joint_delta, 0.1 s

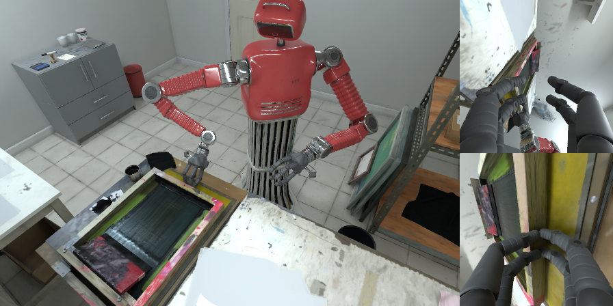R joints -54 74 4 138 -13 -79 -67, 295 -503 37, 56 -55 -62, -44 44 -78, 0, tips 18 -1 140, 18 12 146, -18 14 146, -18 1 139. L joints 44 24 -65 108 -126 23 1, 469 -154 181, 31 -93 -19, 18 -14 97, 34, tips 18 26 147, 18 -25 146, -18 -25 147, -18 25 147. Torso joints 450. Camera 1097 -434 946, -72 12 -68, 21 98 -5

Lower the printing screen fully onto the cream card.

R492499533488539524482512t500487506i500501500m500500500r500485507 L502498499496502500499501t500501500i500501500m500500500r500500500
